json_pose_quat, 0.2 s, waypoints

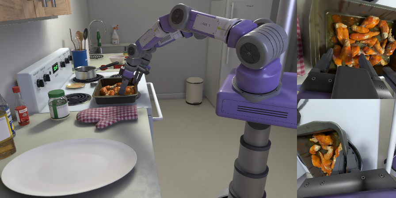R 691 -193 57, 35 20 -91, -79 -46 -41, 10. L 666 -12 79, 42 -1 -91, 36 -92 17, 75. Camera 19 975 475, 42 -83 -37, -90 -44 -3
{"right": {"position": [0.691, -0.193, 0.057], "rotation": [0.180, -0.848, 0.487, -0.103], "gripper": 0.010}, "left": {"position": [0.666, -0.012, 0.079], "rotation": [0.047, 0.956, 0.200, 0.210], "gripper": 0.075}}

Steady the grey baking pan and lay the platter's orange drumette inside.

{"right": {"position": [0.691, -0.192, 0.057], "rotation": [0.180, -0.848, 0.488, -0.103], "gripper": 0.030}, "left": {"position": [0.659, -0.012, 0.114]}}
